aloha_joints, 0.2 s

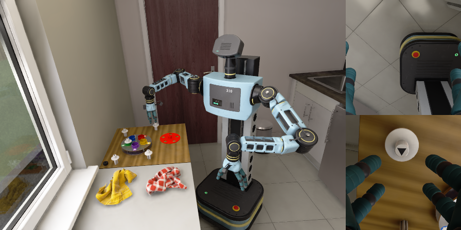R joints 89 127 -97 124 86 -83 -59, 230 -516 805, 0 0 -100, 56 83 0, 46, tips 19 -31 131, 19 31 131, -19 31 131, -19 -30 131. L joints 42 53 -60 119 -119 93 -33, 390 197 719, 0 0 -100, 0 -100 0, 112, tips 19 66 131, 19 -66 131, -19 -66 131, -19 66 131. Torso joints 576. Base. Camera 1186 568 1493, -67 -61 -42, -65 76 -8
[0.734, 0.927, -1.051, 2.069, -2.070, 1.624, -0.572, 1.00, 0.019, 0.066, 0.131, 0.019, -0.066, 0.131, -0.019, -0.066, 0.131, -0.019, 0.066, 0.131, 1.547, 2.210, -1.688, 2.159, 1.506, -1.446, -1.026, 0.41, 0.019, -0.031, 0.131, 0.019, 0.031, 0.131, -0.019, 0.031, 0.131, -0.019, -0.030, 0.131, 0.576, 0.000, 0.000, 0.000]

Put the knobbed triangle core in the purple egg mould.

[0.732, 0.927, -1.052, 2.068, -2.071, 1.622, -0.572, 1.00, 0.019, 0.066, 0.131, 0.019, -0.066, 0.131, -0.019, -0.066, 0.131, -0.019, 0.066, 0.131, 1.542, 2.218, -1.702, 2.160, 1.499, -1.433, -1.033, 0.41, 0.019, -0.032, 0.131, 0.019, 0.031, 0.131, -0.019, 0.031, 0.131, -0.019, -0.031, 0.131, 0.577, 0.000, 0.000, 0.000]
